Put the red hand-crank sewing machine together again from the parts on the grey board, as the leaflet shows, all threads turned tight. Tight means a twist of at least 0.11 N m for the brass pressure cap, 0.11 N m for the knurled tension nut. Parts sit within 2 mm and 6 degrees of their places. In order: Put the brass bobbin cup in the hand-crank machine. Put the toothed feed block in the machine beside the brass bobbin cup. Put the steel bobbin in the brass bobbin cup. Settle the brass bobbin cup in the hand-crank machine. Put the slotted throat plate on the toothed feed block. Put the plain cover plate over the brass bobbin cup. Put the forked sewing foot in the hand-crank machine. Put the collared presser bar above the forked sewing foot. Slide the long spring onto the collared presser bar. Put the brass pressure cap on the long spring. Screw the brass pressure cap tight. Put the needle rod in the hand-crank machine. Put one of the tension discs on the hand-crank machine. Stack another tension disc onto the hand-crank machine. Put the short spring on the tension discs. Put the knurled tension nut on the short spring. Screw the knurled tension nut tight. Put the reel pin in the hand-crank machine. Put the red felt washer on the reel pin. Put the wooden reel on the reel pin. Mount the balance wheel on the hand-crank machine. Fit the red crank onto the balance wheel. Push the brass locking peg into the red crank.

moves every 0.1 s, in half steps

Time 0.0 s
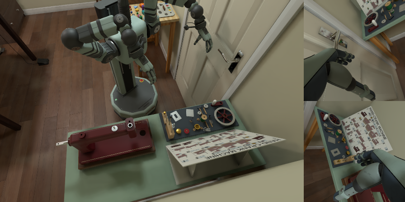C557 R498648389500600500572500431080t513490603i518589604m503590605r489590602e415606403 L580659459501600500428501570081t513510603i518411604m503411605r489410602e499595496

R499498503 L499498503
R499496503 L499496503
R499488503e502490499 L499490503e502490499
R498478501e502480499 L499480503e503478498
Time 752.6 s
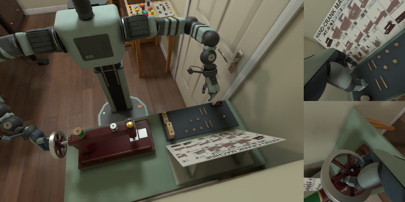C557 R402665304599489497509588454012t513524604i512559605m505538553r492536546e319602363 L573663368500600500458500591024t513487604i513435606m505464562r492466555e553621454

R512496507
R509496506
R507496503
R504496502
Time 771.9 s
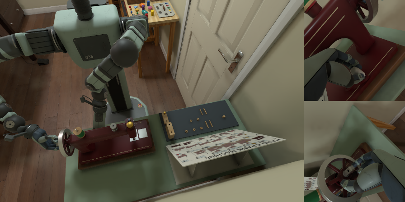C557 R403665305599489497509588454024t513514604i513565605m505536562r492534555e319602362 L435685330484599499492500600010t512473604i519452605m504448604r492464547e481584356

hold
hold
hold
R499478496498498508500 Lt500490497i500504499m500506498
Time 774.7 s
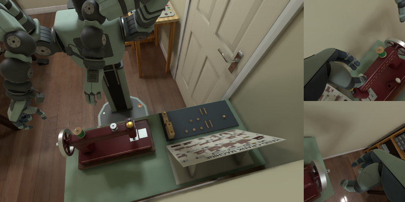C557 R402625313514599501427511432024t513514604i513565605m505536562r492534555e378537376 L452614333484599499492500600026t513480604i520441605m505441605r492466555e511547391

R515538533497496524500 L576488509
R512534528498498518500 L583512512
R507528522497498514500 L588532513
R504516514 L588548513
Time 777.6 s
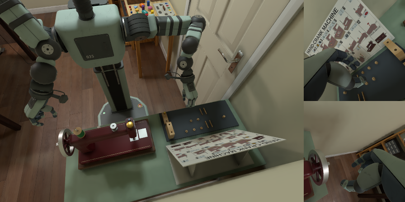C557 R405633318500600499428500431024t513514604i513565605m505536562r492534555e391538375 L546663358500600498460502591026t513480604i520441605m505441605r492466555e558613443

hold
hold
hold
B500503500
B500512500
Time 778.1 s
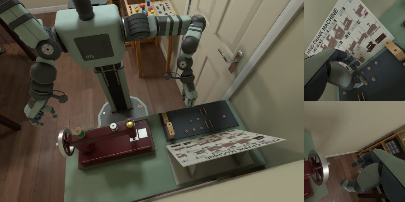C557 R405633318500600499428500431024t513514604i513565605m505536562r492534555e392538375 L546663358500600498460502591026t513480604i520441605m505441605r492466555e558613443

B500525500
B500537500
B500545501
B500546501
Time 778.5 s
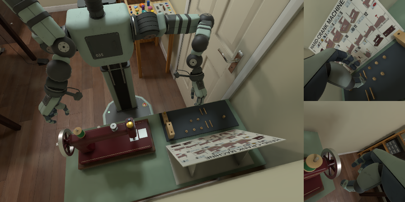C557 R419633322501600499428500431024t513514604i513565605m505536562r492534555e406538378 L560663362501600498459502591026t513480604i520441605m505441605r492466555e572613447

B500542500
B500533500
B500522500
hold
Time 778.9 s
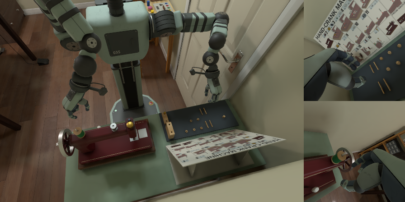C557 R435633326500600499428500431024t513514604i513565605m505536562r492534555e420538382 L576663366500600498459502591026t513480604i520441605m505441605r492466555e587612450

hold
R493500500
hold
hold
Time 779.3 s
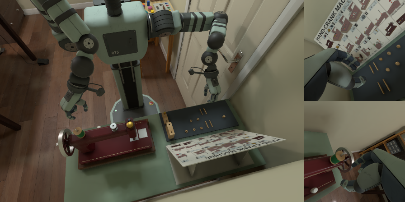C557 R433633325501600500428500431024t513514604i513565605m505536562r492534555e420538382 L574663366501600498460502591026t513480604i520441605m505441605r492466555e587613450

hold
hold
hold
hold
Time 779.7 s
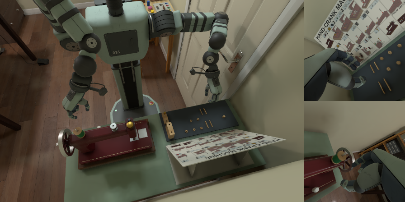C557 R435633325500600499428500431024t513514604i513565605m505536562r492534555e421538382 L576663366500600498459502591026t513480604i520441605m505441605r492466555e587613451

hold
hold
Rt500497501i501504501m500500505
Rt499489502i503512502m499503520
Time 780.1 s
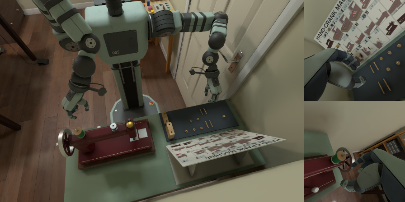C557 R434633325500600499428500431025t513514604i513566606m505536563r492534555e421538382 L575663366500600498459502591026t513480604i520441605m505441605r492466555e587613451

Rt500481500i504519500m499522537
Rt500479498i505517498m500543537
Ri505513497m501550523
Rm501532507
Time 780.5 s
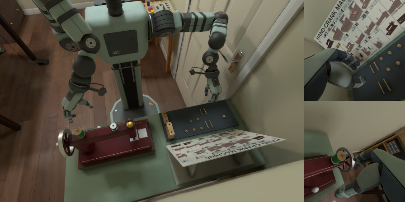C557 R434633325500600499428500431074t513493604i518586605m505572605r492534555e421538382 L575663366500600498459502591026t513480604i520441605m505441605r492466555e587613451

Rm501517500
hold
hold
hold
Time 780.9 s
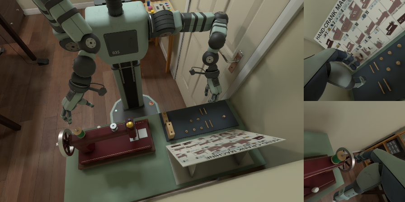C557 R434633325500600499428500431080t513490603i520590604m506589605r492534555e421538382 L575663366500600498459502591026t513480604i520441605m505441605r492466555e587613451

R500478500t500507501i500498501m500498500e488498503
R503454501t500510501i500494501m500494500e476496507
R507438500t500513501i500491501m500491500e471494507
R514428500t500512500i500490500m500489500e476496504
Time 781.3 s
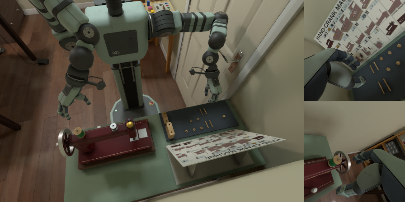C557 R436622325500600499428500431069t513501604i520582605m506582605r492534555e416537383 L575663366500600498459502591026t513480604i520441605m505441605r492466555e587613451

R521430503t500511500i500490500m500489500e492498506
R527442504t500511500i500490500m500489500e512496514
R532464508i500489500m500489500e523498513
R534484511t500508500i500489500m500489500
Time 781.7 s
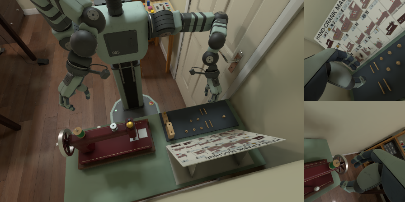C557 R443612326500600499428500431044t513512604i520569605m505569605r492534555e417536386 L575663366500600498459502591026t513480604i520441605m505441605r492466555e587613451

R530508516t500506500i500499500m500499500
R523530523t501516498i500496500m500495499r500500499
R512554533t499500500m500498500r500500501
R503570537t500502500i500497500r500500501
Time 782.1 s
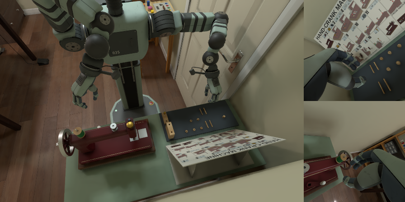C557 R448620332500600499428500431030t513521604i520564605m505564605r492534555e421537385 L575663366500600498459502591026t513480604i520441605m505441605r492466555e587613451

R490582535t501510497i499491498m500492498r500500499
R481590532t500497500i500498500m500499500r499500500
R475594524r499500500
R473596513r500500501
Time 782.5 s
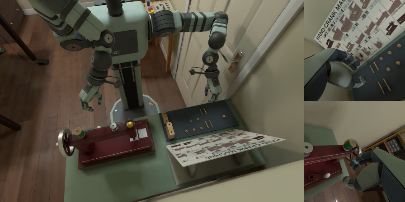C557 R444640338500600499428500431029t513519604i520562605m505562605r491534555e424541376 L575663366500600498459502591026t513480604i520441605m505441605r492466555e587613451

R472598504
R472598494
R477596487500498500500
R478590481e534570432
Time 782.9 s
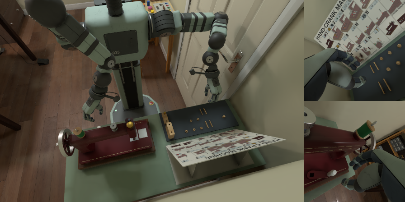C557 R439662336500600500428500430032t513517604i520562605m505562605r492534556e432553362 L575663366500600498459502591026t513480604i520441605m505441605r492466555e587613451

R481576479e524566443
R484564479e517558457
R489550483497500499500
R492536488
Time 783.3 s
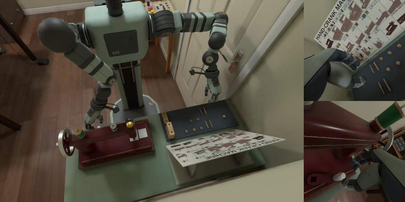C557 R436676331500600499428500430032t513517604i520562605m505562605r492534556e436565352 L575663366500600498459502591026t513480604i520441605m505441605r492466555e587613451

R494518494
hold
hold
hold
R497508507503500501500
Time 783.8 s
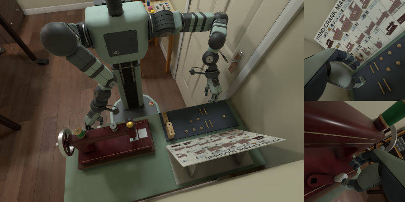C557 R436677331501600499428500430032t513517604i520562605m505562605r492534556e437567350 L575663366500600498459502591026t513480604i520441605m505441605r492466555e587613451

R499516510504498499500
R498522508503498498500
R498524504
R498526501
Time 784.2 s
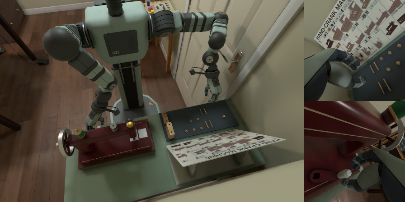C557 R436682332501600501429502430032t513517604i520562605m505562605r492534556e438571348 L575663366500600498459502591026t513480604i520441605m505441605r492466555e587613451

R498526501
R498520501
R498514501
R497508502
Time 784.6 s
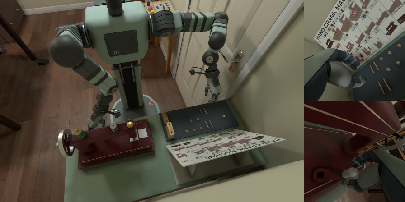C557 R436687332501600501429502430032t513517604i520562605m505562605r492534556e440576347 L575663366500600498459502591026t513480604i520441605m505441605r492466555e587613451

hold
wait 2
Rt500503500i500497500m500497500
Rt500505500i500495500m500495500
hold
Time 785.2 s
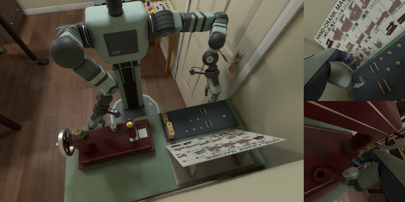C557 R436687332501600501429502430028t513519604i520560605m505560605r492534556e440576347 L575663366500600498459502591026t513480604i520441605m505441605r492466555e587613451

Rt500504500i500495500m500495500
Rt500503500i500495500m500495500
Rt500503500i500495500m500495500
Rt500503500i500495500m500495500
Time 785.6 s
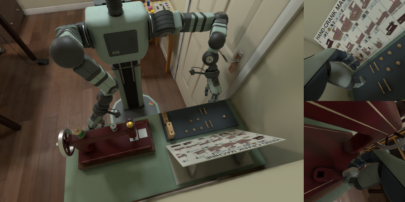C557 R436687332501600501429502430018t513523604i520554605m505554605r492534556e440576347 L575663366500600498459502591026t513480604i520441605m505441605r492466555e587613451

Rt500503500i500495500m500495500
Rt500503500i500495500m500495500
R498500501t500499500i500499500m500499500
Rt501507498i499496498m500497498r500500499
Rt501515495i499493497m499494497r500500497
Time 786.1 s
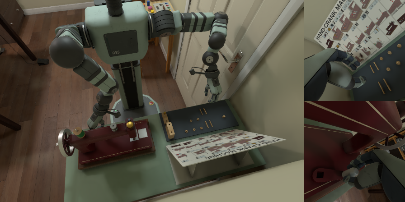C557 R436687332501600501429502430014t513524604i520550606m506550605r492534556e440576347 L575663366500600498459502591026t513480604i520441605m505441605r492466555e587613451

Rt502520493i498491496m499492496
hold
Ri498491497m500492497r500500498
Rr500500498
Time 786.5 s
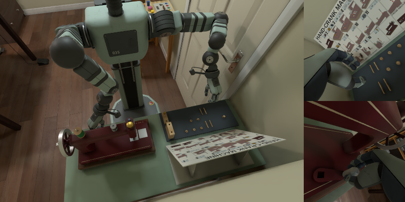C557 R436687332501600501429502430010t513527604i520550605m505550605r492534552e440576346 L575663366500600498459502591026t513480604i520441605m505441605r492466555e587613451

Ri499490497r500500498
Rm500492496r500500498
hold
R498492501r500500498
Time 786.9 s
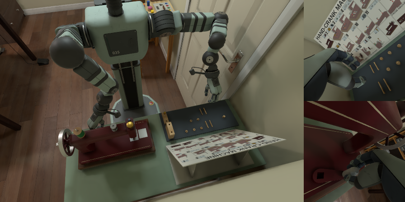C557 R436687332501600501429502430010t513526604i521549605m506549605r492534550e440576347 L575663366500600498459502591026t513480604i520441605m505441605r492466555e587613451

R497478502501500497500
R494460502500498493500
R491444501501498487500r500501498
R484432498502498482500
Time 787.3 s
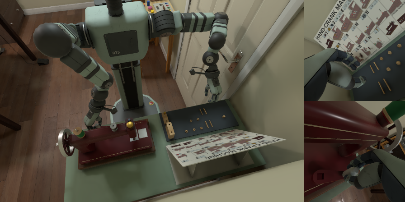C557 R436677332508600502430507429010t513526604i521549605m506549605r492535548e433567349 L576663366500600498459502591026t513480604i520441605m505441605r492466555e587613451

R478428496503496476500
R471428496503496472500
R466436496503496472500r500501500e354458540
R464442493501496473500e348480546
